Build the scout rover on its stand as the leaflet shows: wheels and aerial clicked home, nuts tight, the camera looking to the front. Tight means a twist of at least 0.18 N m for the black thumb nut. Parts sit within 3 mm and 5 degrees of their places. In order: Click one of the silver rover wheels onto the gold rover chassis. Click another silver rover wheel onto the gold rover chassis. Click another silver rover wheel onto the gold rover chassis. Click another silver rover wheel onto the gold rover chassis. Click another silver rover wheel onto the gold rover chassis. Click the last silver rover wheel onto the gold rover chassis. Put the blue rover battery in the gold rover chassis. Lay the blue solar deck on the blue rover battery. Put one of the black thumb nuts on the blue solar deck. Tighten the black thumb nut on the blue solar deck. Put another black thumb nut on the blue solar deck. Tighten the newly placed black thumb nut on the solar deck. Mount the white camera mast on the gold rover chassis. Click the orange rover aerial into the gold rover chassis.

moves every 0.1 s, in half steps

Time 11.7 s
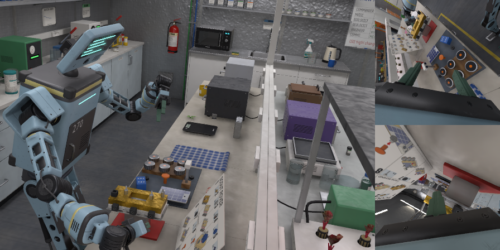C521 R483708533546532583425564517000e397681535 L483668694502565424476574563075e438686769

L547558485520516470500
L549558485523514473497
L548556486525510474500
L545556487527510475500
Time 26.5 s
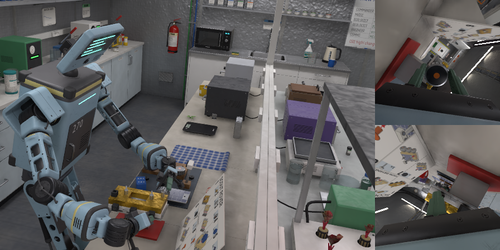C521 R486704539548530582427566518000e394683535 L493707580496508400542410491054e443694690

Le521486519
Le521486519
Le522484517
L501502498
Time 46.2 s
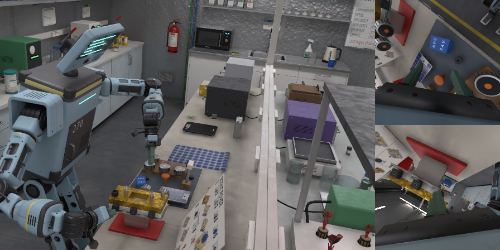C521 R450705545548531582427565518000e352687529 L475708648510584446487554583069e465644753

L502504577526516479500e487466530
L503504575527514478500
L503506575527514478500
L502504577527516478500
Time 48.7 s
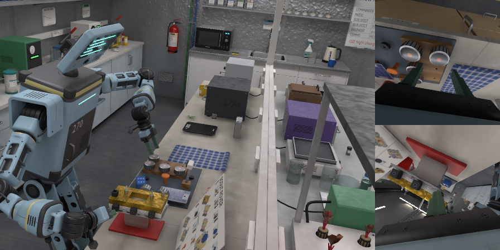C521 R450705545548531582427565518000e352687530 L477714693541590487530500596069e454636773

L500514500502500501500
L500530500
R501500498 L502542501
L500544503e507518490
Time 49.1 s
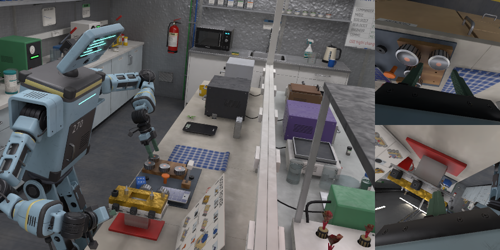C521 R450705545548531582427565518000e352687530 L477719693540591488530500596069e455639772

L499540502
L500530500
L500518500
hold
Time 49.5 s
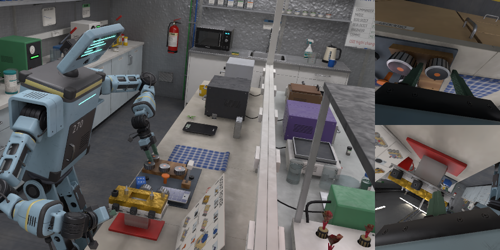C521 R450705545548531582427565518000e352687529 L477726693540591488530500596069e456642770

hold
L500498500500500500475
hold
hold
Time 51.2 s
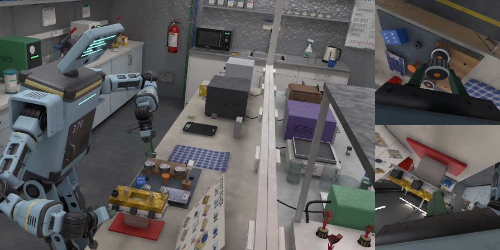C521 R450705545548531582427565518000e352687529 L472711674524592469512529595054e458637766

L485500431474486521500
L487498432474486521500
L488498430473484522500
L488498430473484522500
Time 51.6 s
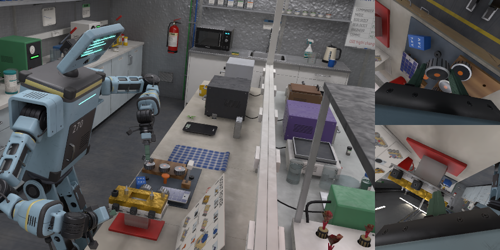C521 R450705545548531582427565518000e352687529 L470710659513588454495547588054e462641760

L485498431471484521500e509526474
L487496432473484519500
L488496430474486521500
L488498430473486522500
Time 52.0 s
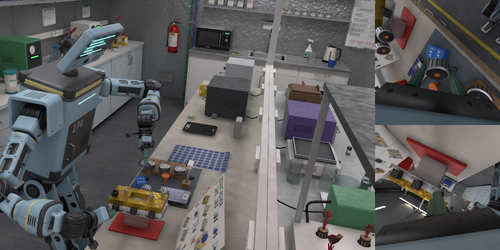C521 R450705545548531582427565518000e352686530 L466710644505579439477561576054e464648754

L488496430473484522500
L488496433474484521500
L489496431473484519500e502546471
L488496430471484521500
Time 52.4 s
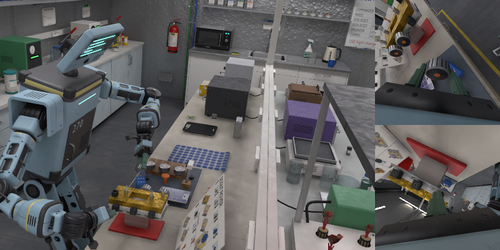C521 R450705545548531582427565518000e352686530 L464709629502566425458569559054e465657748

L489494431473484522500
L488494433474484521500
L489494431474484521500
L489496431473484522500
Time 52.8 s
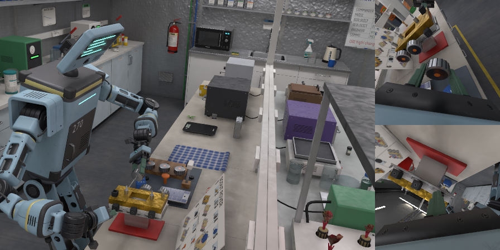C521 R450705545548531582427565518000e352687529 L462707614502550414440570540054e463671740

L489494431471484521500
L490496434473484519500
L489496431477488517500
L487496432482490514500
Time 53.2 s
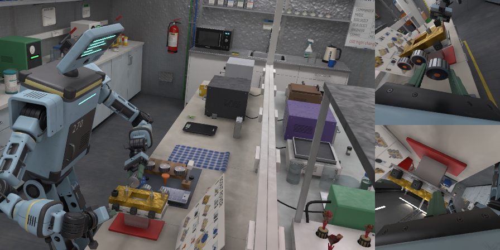C521 R450705545548531582427565518000e352687529 L460706599504534406427566520054e456687731

L488496443490494507500e466548449
L492498461495496504500e478530463
L494498478e491512476
L497500488e495504486
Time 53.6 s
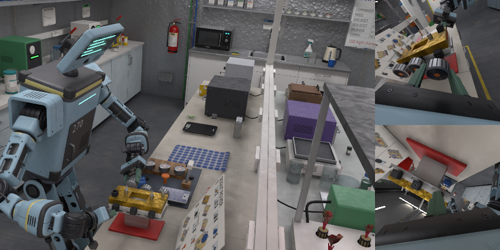C521 R450705545548531582427565518000e352687529 L458706592506531405425564516054e451694722

Le499500494
L500500497
hold
hold
hold
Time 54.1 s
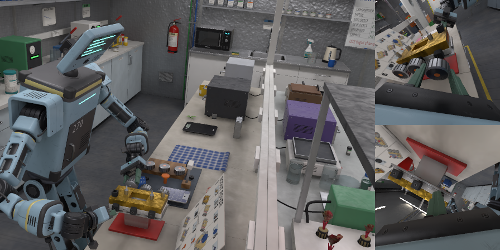C521 R450705545548531582427565518000e352687530 L458706591506531405425564516054e451694721

hold
L498496493500502500500
L497494488502504501500
L497496485
L497500485
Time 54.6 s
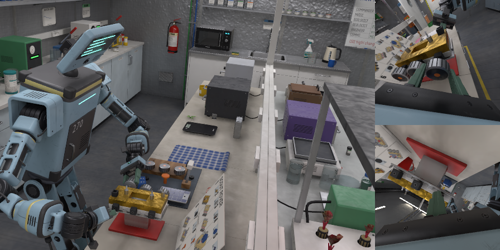C521 R450705545548531582427565518000e352686530 L457705589504531405425564518054e452693719

R501498506 L497500485
R504498511 L497498485
R506498512 L497498485
R504498511 L497498485498500499500
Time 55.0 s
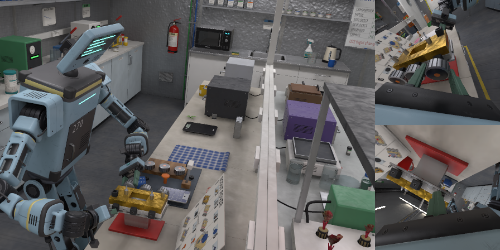C521 R451705547548531582427565518000e352687530 L457705586504532405425564518054e452693716

R505500514 L498500483
R507502518 L497500480
R506504525500498500500 L497502478
R509506532 L497502470
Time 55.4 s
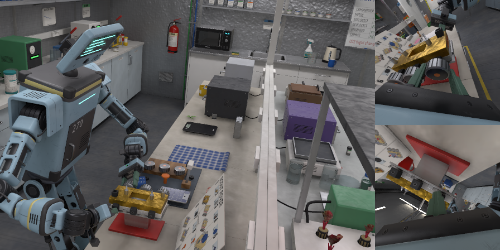C521 R451704547549532581427566518000e352687530 L456705584505532405425564518054e451694714

R510506536 L496502466
R511506541 L496504462
L495504461
R511506539 L496502466
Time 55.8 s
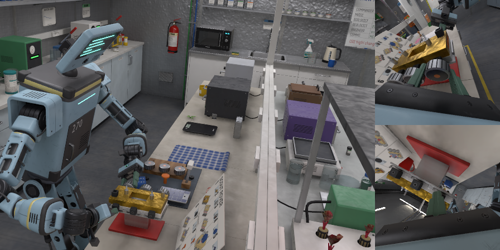C521 R451705547549532581427566519000e352687530 L456705583506532405426565517055e450694713

R507504530 L495500476
R504502521 L497498488
R500500510 L498498496
R497500500 L498496503e509490504
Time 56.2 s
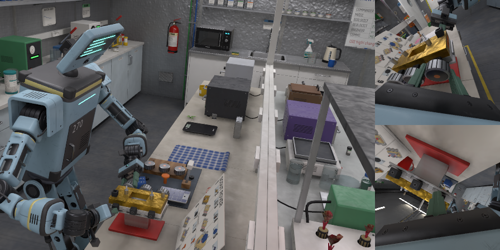C521 R451705547548531582427565518000e352687530 L456705583506532405426565517054e450695713

R495498494 L500496507
R496498489 L500496510
R496500489 L500496513
R498500493
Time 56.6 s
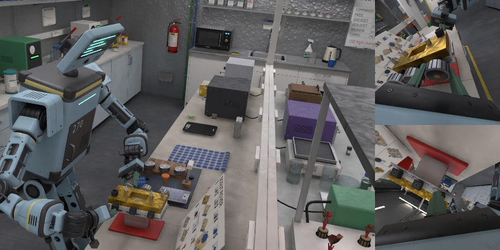C521 R450705545548531582427565518000e352687530 L456705584505532405426565518054e451693714

L502496514
hold
hold
hold
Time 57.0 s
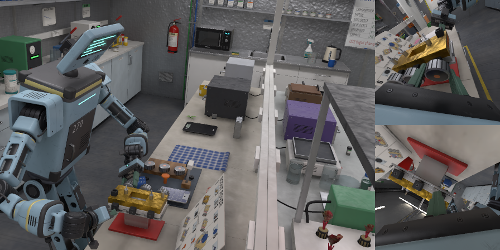C521 R450705545548531582427565518000e352686529 L456705584504532405426564518054e452693714

L501498511
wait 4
R499498504
hold
hold
hold
L501498511499498502511
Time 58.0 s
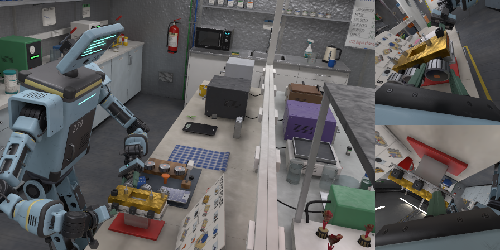C521 R450705545548531582426565518000e352686529 L456705584504532405426564518054e452693714

hold
hold
hold
R499496492500500500510 L502500507
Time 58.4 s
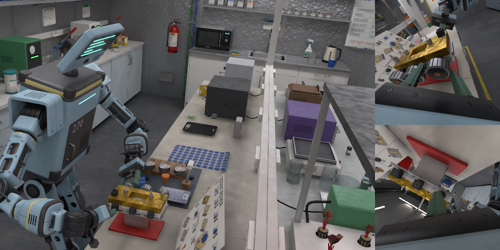C521 R450704546548531582426565518000e352686530 L457705586505531405425564517065e451694715

R497484480500500500507 L506500525
R498458483498498499513 L510498550
R502428497497498498500 L514494574500498500500
R507404510495498496531e498458476 L519486590500494500493e502490587
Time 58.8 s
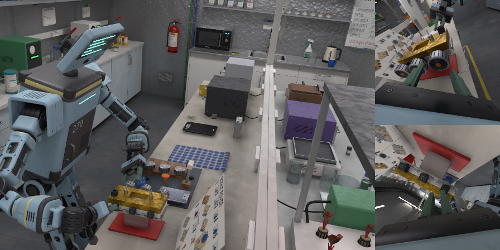C521 R450696543547532582427566516021e352683527 L459704595505531405425564517065e452693725

R511396521492496497500 L522482600500492500500e497486596
R517396533488492496520 L522480603500492500486e489482600
R525404547485490493500 L522482603499490502500e483478601
R532418560480486490512 L522480603499490502493
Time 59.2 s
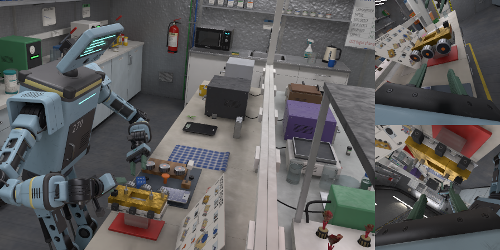C521 R453674550544537582429570507055e356673522 L463700617512531406424564512051e450690746

R537440574474482488500 L523480605500490500500
R542460583471480485503 L523478605500492500492
R543480588471480485500 L524480604500492500500
R543494588471480485500 L524480604500490500493e470434593
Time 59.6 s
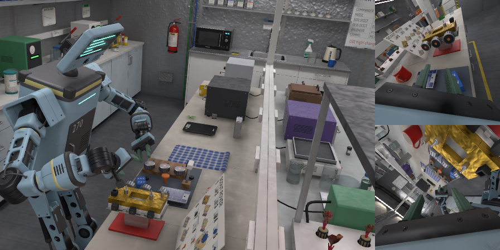C521 R461665567537550578436575482068e371670521 L468696640518531407423564506036e444681767

R544506587470480487500 L522480603500490500500
R543512586470480487500 L521480604499492502493
R544516587470480487500 L523480605499492502500
R537514571476484489500 L519482587500492500493
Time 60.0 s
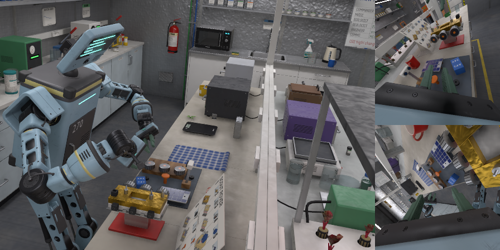C521 R471667586531564571448574456068e390672527 L473692663524531408423563501022e435663786

R523508545483490492500 L511490554500494500500
R512504524491494496500 L505494529
R509504517494496495500 L504494521500498500500e494464511
R511504519494496495500 L506494525e493464512
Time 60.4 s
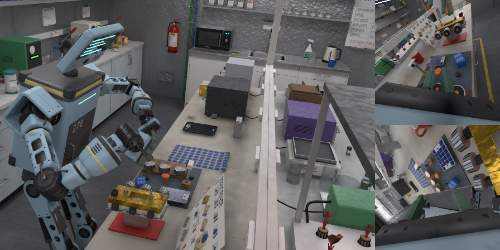C521 R474669594530569566454571447068e398672531 L475690672527531409423564499015e431653791

R510504523492494497500 L505494526e489474511
R510506523492494497500 L505496526499498502500
R511500521492496497500 L505494524
R513506525492494497500 L504496528500498500494
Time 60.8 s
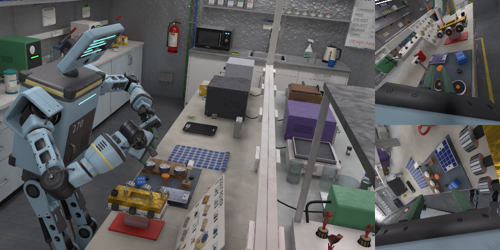C521 R477669599530572563459569441068e402672533 L476689677529531409423563497015e427650794

R520508536486492495500 L509492544500498500500
R525510547483490492500 L511488559500496500500
R529510555482488491500 L513486565498494499500
R535512567476484489500 L515484567498494499500
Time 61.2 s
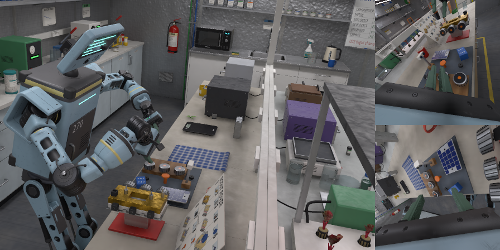C521 R482671608529577557467564431068e411671539 L479687689532531411423563494008e418647799

R540512573471482488500 L516484565498496499492
R530510556479486491500 L510488543498498499500
R517506533489492494500 L504494521500498500500
R509504517494496495500 L501498506
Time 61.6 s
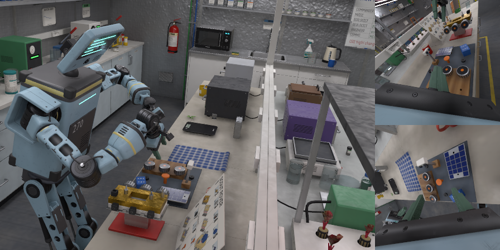C521 R488674620529583548478554419068e422668549 L481685699534531411423563492000e412641801

R508504516494496498500 L501498506500498500500
R509504517494496498500e509496512 L502500507e493504502
R510504520492496497500e513492515 L502498507e492506501
R511502519492496497500e513492515 L501498506e492508501
